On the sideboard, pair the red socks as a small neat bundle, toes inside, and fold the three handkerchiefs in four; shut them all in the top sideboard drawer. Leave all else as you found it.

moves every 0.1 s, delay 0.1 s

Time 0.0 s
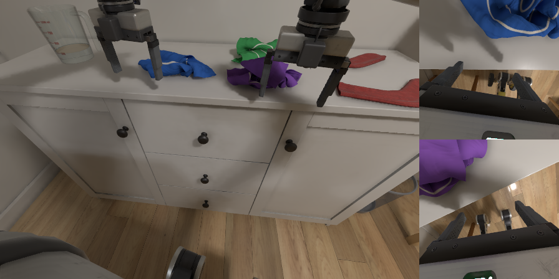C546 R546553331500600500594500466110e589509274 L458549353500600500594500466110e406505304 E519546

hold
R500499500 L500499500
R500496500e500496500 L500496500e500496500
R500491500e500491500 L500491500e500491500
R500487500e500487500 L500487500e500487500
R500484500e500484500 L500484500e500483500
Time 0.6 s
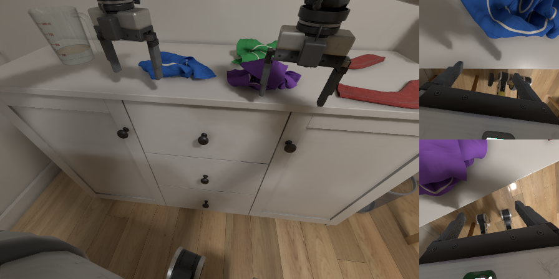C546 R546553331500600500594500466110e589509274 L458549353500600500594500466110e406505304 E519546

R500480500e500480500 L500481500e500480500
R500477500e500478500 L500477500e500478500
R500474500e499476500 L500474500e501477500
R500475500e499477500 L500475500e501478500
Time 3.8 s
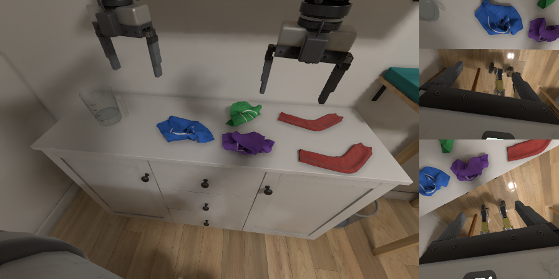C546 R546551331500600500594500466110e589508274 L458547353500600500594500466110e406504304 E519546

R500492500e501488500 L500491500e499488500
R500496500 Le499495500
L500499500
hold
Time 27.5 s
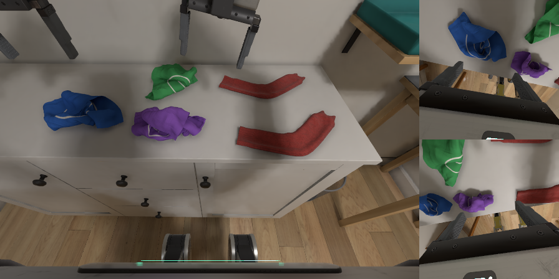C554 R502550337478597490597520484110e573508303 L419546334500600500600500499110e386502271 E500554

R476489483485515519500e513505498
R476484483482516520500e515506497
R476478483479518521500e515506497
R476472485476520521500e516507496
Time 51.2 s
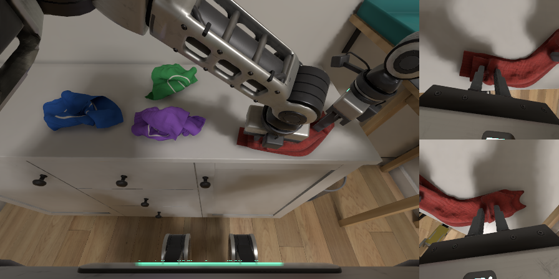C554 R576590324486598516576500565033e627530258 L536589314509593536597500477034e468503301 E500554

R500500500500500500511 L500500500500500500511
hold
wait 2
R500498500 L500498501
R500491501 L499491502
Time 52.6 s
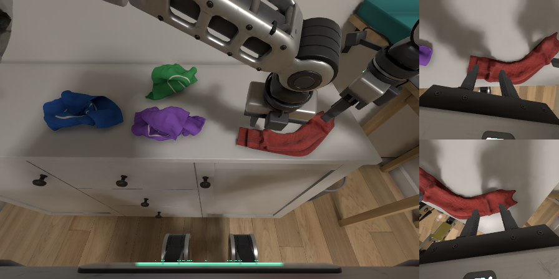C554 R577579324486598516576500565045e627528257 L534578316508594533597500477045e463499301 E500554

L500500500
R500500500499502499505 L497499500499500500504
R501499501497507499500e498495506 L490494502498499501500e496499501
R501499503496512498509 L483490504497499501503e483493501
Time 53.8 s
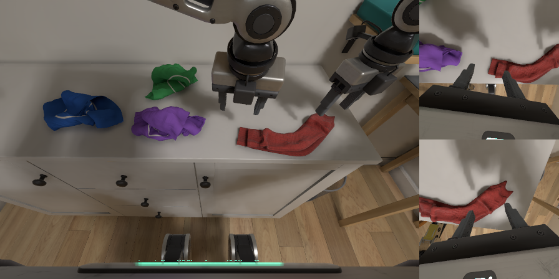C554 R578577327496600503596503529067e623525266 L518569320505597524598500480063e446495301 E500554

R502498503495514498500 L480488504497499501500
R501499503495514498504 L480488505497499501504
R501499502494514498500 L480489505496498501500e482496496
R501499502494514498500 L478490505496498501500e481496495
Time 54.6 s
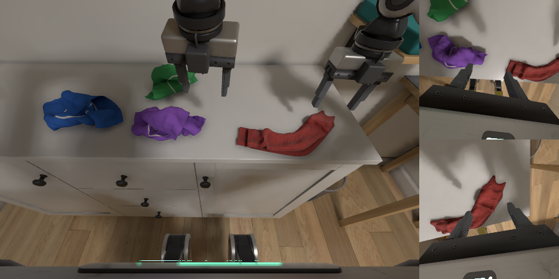C554 R580577329497599488599501486078e619525274 L498560324503599515599499485070e427493298 E500554

R502504503495516502500 L467494504496497501500
R502504503495515502503 L467494504497498500500
R503504503495515502500 L467493504497498500500e476500488
R503504503495516503500 L467493504497497501500
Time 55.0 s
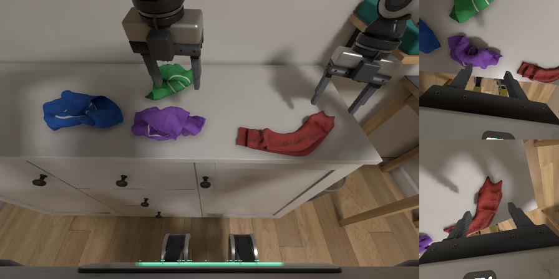C554 R581579330489598482593503463081e618526275 L483557326502599510599499488070e416495294 E500554

R503504503495516503500 L467493504497497501500
R502504503495516502503e499500503 L467494504496497501500
R502504503494516502500e499500502 L467493504496497501500
R502504503495516503500e500501502 L467493504497497500500
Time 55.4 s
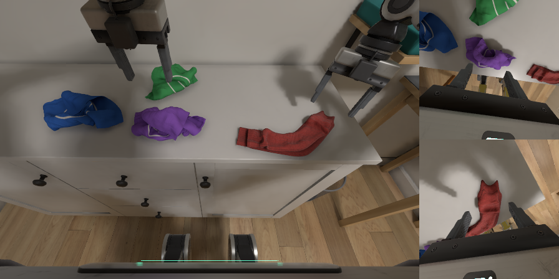C554 R582581331481596478581503442084e617527276 L469554328501600505600500493070e406496289 E500554

R502505503495516503500 L467494504497498500500
R502505503496514502500 L471494504497498501500
R501509502497508501500 L484497502
R501513501 L495499501
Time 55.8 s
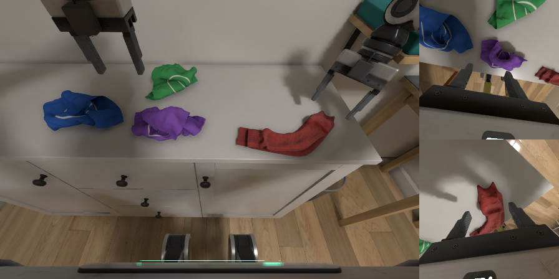C554 R583583333472593476565500424084e617528276 L456551330500600500600500496070e399498284 E500554

R500515500
R500515500
R500514500
R500512499
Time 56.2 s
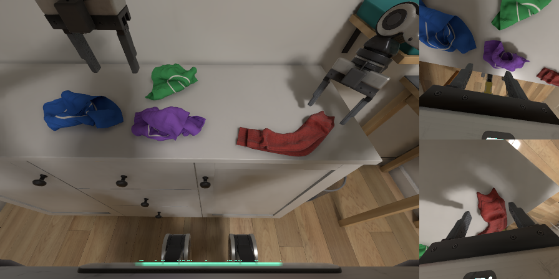C554 R583588333471593476564500423084e617530277 L454551330500600500600500496070e399498284 E500554

R500507500
hold
hold
R501501499500500500494
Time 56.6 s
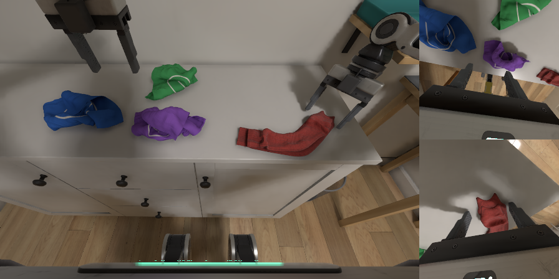C554 R583592333471593476564500423084e616532277 L454551330500600500600500497070e399498284 E500554

R502502499500500500486
R502503498
R502503499
R501502499
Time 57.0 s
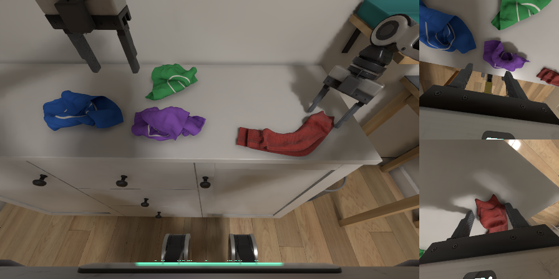C554 R583593332471593476564500423070e617532276 L454551330500600500600500497070e399498284 E500554

hold
hold
R501501500500500500497
hold
R500501500500500500497
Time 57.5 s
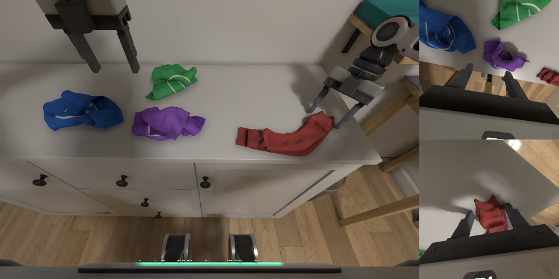C554 R584593332471593476564500423067e617532276 L454551330500600500600500497070e399498284 E500554

hold
R500501500500500500497
hold
R500501500500500500497
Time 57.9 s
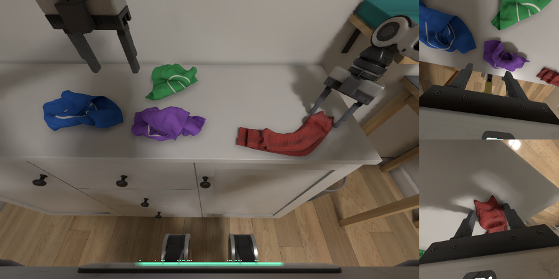C554 R584593332471593476564500423061e617532276 L454551330500600500600500497070e399498284 E500554

hold
R500501500500500500497
hold
R500501500500500500497
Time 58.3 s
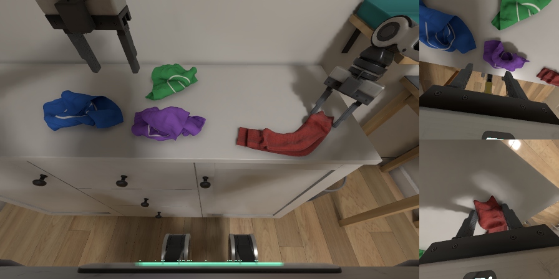C554 R584593332471593476564500423056e617532276 L454551330500600500600500497070e399498284 E500554

hold
R500501500500500500497
hold
hold
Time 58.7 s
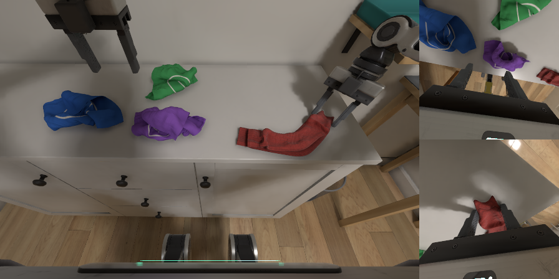C554 R584593332471593476564500423051e617532276 L454551330500600500600500497070e399498284 E500554

hold
R500501500500500500497
hold
R500501500500500500497
hold
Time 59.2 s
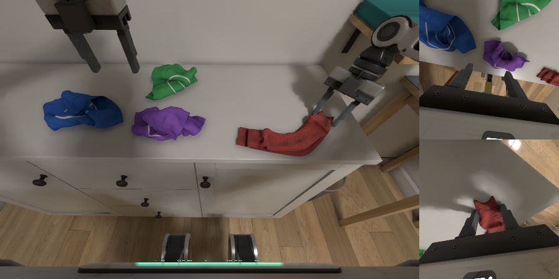C554 R584593332471593476564500423048e617532276 L454551330500600500600500497070e399498284 E500554

R500501500500500500497
hold
R500501500500500500497
hold
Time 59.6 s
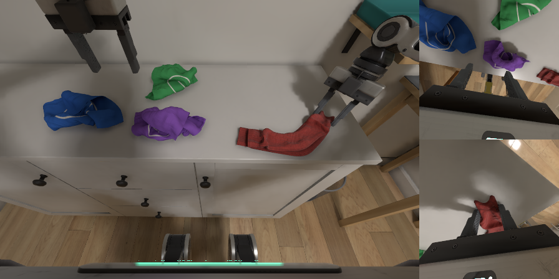C554 R584593332471593476564500423043e617532276 L454551330500600500600500497070e399498284 E500554

hold
hold
R499501500500500500497
hold
R499501500500499500497
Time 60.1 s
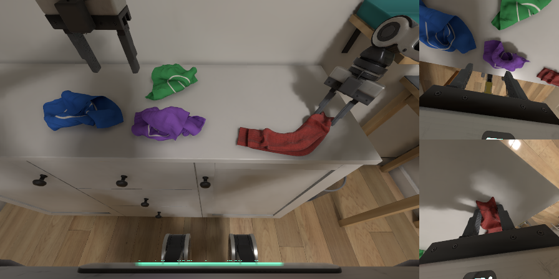C554 R584593332471593476564500423037e617532276 L454551330500600500600500497070e399498284 E500554

hold
R500501500500500500497
hold
R500501500500500500497
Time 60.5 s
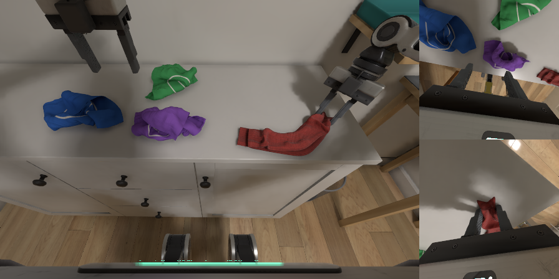C554 R584593332471593476564500423032e617532276 L454551330500600500600500497070e399498284 E500554

hold
R499501500500500500497
hold
R500501500500500500497
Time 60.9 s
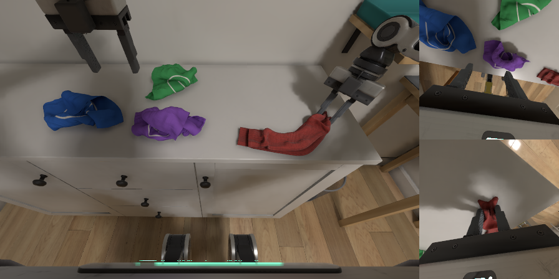C554 R584593332471593476564500423026e617532276 L454551330500600500600500497070e399498284 E500554

hold
R500501500500500500497
hold
R500501500500500500497
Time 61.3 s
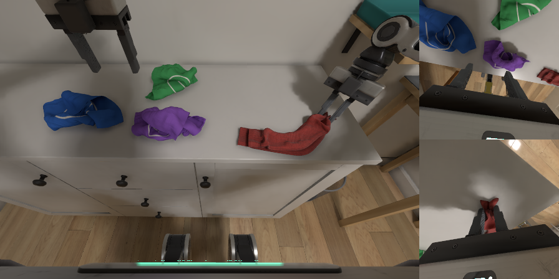C554 R584593332471593476564500423021e617532276 L454551330500600500600500497070e399498284 E500554

R500501500500500500490
R500501500500500500497
R499501501500500500497
R499501500500500500497
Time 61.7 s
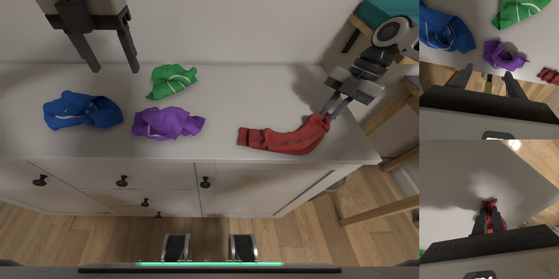C554 R584593332471593476564500423015e617532276 L454551330500600500600500497070e399498284 E500554

hold
hold
R500501500500500500497
hold
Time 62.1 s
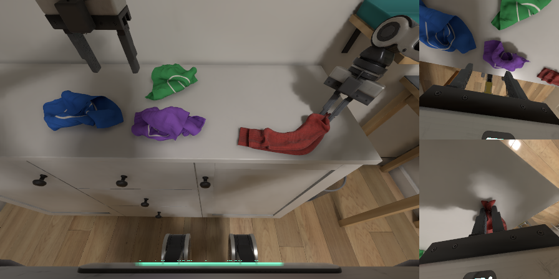C554 R584593332471593476564500423012e617532276 L454551330500600500600500497070e399498284 E500554

R500501500500500500497
hold
hold
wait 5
R498496500503500497500
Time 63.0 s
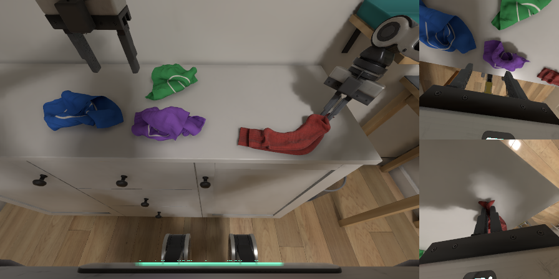C554 R584593332471593476564500423007e617532276 L454551330500600500600500497070e399498284 E500554

R496491499506500493500
R495488498507500491500
R496488498507500492500
R496488499507500492500
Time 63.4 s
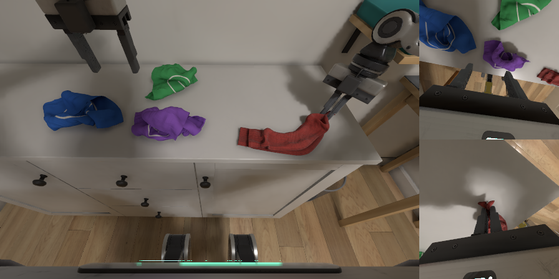C554 R582590332479596482564500423007e618530274 L454551330500600500600500497070e399498284 E500554

R496489499507500492500
R495491497507500492500
R494492495508500491500
R494493495508500491500e502493496
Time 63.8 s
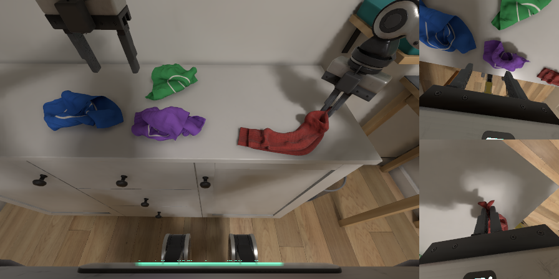C554 R581585331491599493564500423007e620528272 L454551330500600500600500497070e399498284 E500554

R494493495507500491500e501492498
R494493495507500491500
R494494495507500491500
R494494495507500492500
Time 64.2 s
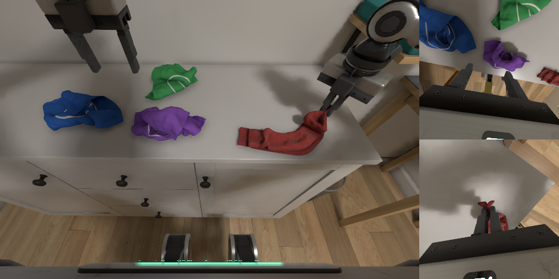C554 R578582329505600504564500423007e621525270 L454551330500600500600500497070e399498284 E500554

R494494495508500492500
R493496494508500491500
R493498494508500491500
R492499494507500491500
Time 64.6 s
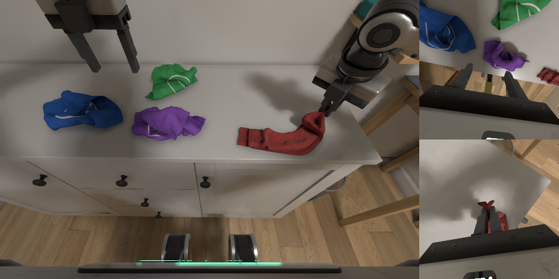C554 R575580326518597515564500423007e620524271 L454551330500600500600500497070e399498284 E500554

R492499493507500490500
R492500493508500490500
R492500493508500491500
R492500494508500491500
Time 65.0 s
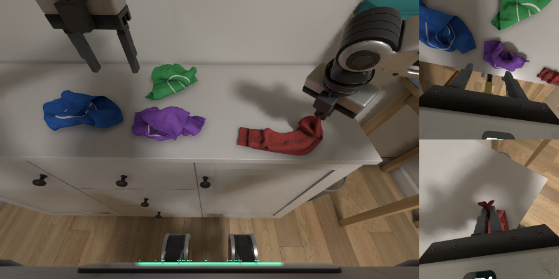C554 R572579324531591526564500423007e618523275 L454551330500600500600500497070e399498284 E500554

R493499494507500491500
R496499496504500495500
hold
R500501500500500500500
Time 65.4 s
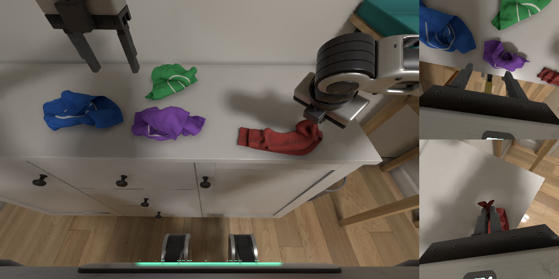C554 R569579321541584535564500423007e614524280 L454551330500600500600500497070e399498284 E500554

hold
hold
hold
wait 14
R497501497502501497500
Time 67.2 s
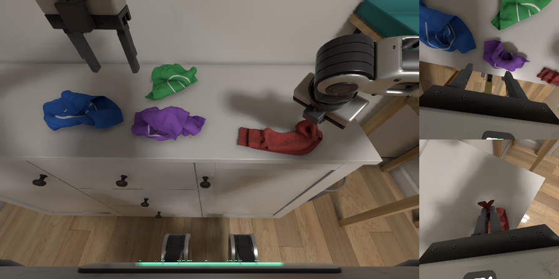C554 R569579321541584535564500423007e614524280 L454551330500600500600500497070e399498284 E500554

R493503494504502495500
R490504493504503494500e485499517
R491503494504503495500e482494517
R491502494504503495500e483495516
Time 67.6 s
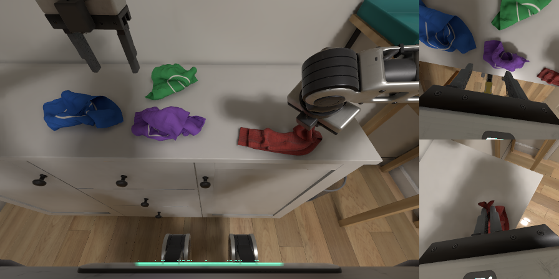C554 R567580319547580537562500421007e610524284 L454551330500600500600500497070e399498284 E500554

R492503494504504495500e482497516
R492506494504503495500e479499516
R492507495504503496500e479498515
R492508495503503496500e480501514
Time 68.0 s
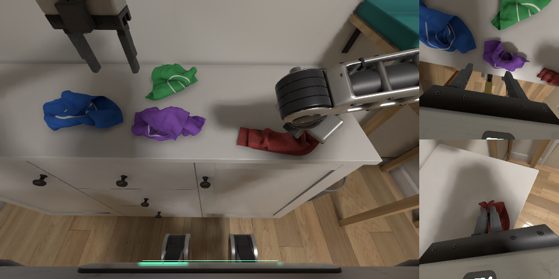C554 R563582317555574539558500419007e602522291 L454551330500600500600500497070e399498284 E500554

R492508496502503496500e480502513
R492509496502503496500e479501513
R493508496502503497500e481503510
R496505497501502498500e488502506 Le500499499
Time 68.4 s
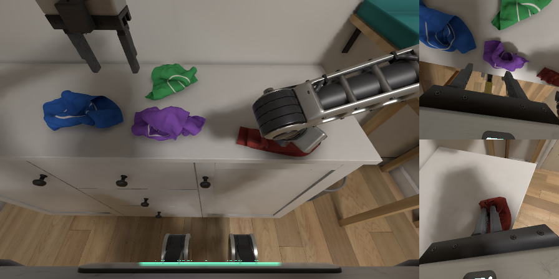C554 R559586315561569540554500416007e594523297 L454551330500600500600500497070e399498284 E500554

R499502499
hold
hold
hold
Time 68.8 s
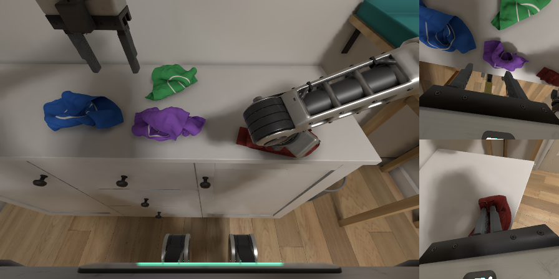C554 R558587314563567539553500415007e590523299 L454551330500600500600500496070e399498284 E500554

hold
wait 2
R500501500500500500507
Re496495501
hold
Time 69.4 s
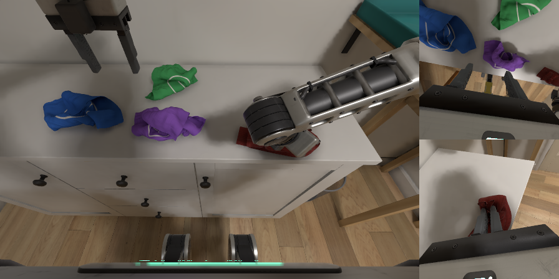C554 R558587314563567539553500415014e591523299 L454551330500600500600500497070e399498284 E500554

hold
R500500500500500500514
R500501500e497495501
Re497494501
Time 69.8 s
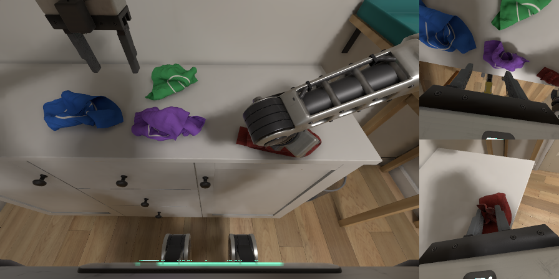C554 R558587314563567539553500415028e590522299 L454551330500600500600500497070e399498284 E500554

hold
R500500500500500500514
R500500500
hold
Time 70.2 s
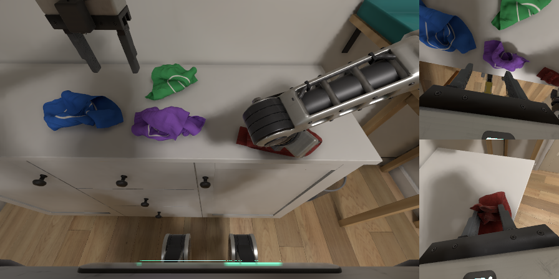C554 R558587314563567539553500415042e589520299 L454551330500600500600500497070e399498284 E500554

hold
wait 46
R500501500500500500513
hold
hold
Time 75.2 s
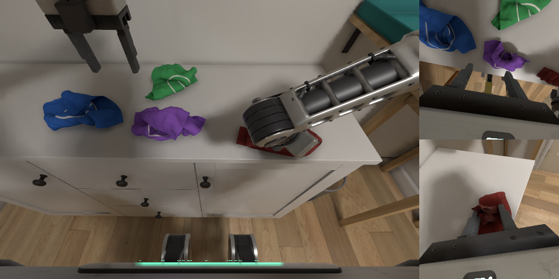C554 R558587314563567539553500415053e589520299 L454551330500600500600500497070e399498284 E500554

hold
hold
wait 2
R499499500500501501505
R495494499499502502500e496489501
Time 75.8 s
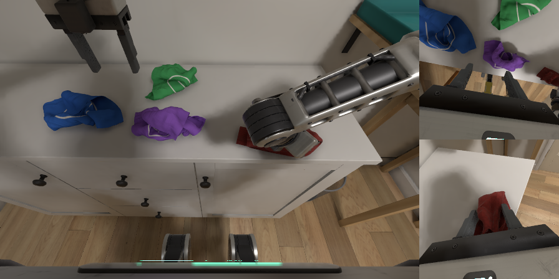C554 R558587314563567539553500415055e589521299 L454551330500600500600500497070e399498284 E500554

R491488499498503504505e494479500
R489484499497504505500e493475499
R489484499496505506505e495476497
R489484499497505506500e495476496
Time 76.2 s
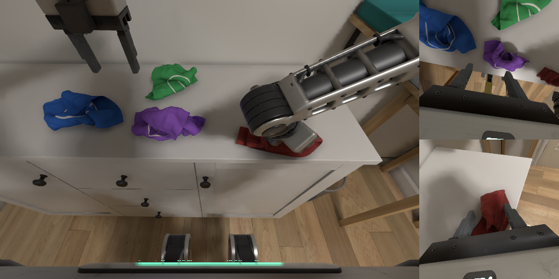C554 R555583314561571535549500413065e587514299 L454551330500600500600500497070e399498284 E500554

R489486499497505506504e495477495
R485489500497508507500
R482492501497511508504
R480494502497513508500e490494502
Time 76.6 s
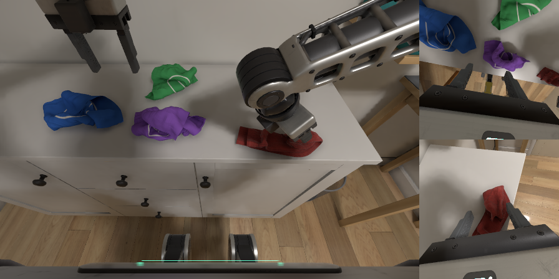C554 R550577314557578526541501409074e585505298 L454551330500600500600500497070e399498284 E500554

R480495503498514508504e488489501
R480494503498514508500e490492501
R480494503498513509503
R480494502498513509500
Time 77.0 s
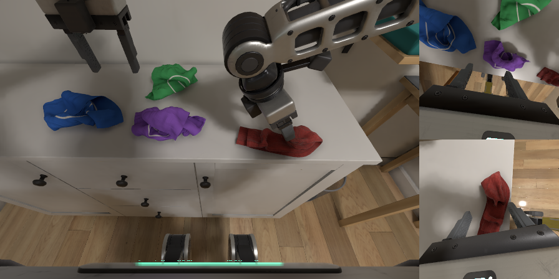C554 R541575315551585512522501402082e580502299 L454551330500600500600500497070e399498284 E500554

R481495502498512508500
R488497502498508505500
hold
hold
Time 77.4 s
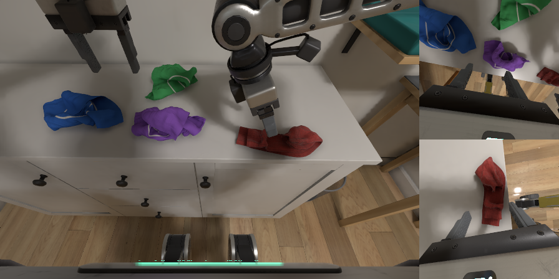C554 R534572316542591502505500400085e578503300 L454551330500600500600500496070e399498284 E500554

hold
R493510499501504500500e490500503
R486520498500509500500e471482501
R483524498499511500500e452464494
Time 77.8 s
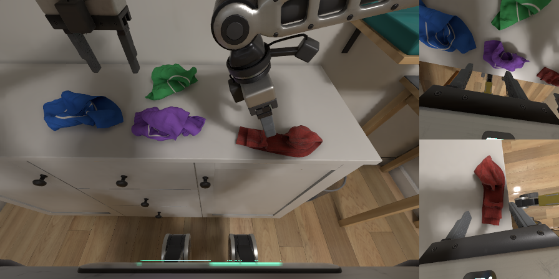C554 R533574316542591501503500400085e577503300 L454551330500600500600500497070e399498284 E500554

R485522500500511500500e449464490
R492519501501507500500e466483494
R499517501e484497499
R502516499e492503502
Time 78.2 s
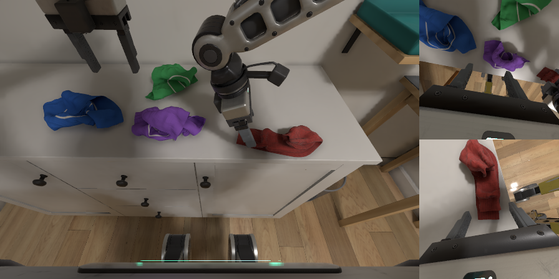C554 R527583316542590495489500401085e559491298 L454551330500600500600500497070e399498284 E500554

R501516499e492503502
R501516499e491503502
R502515500e492503501
R501509500e495502500
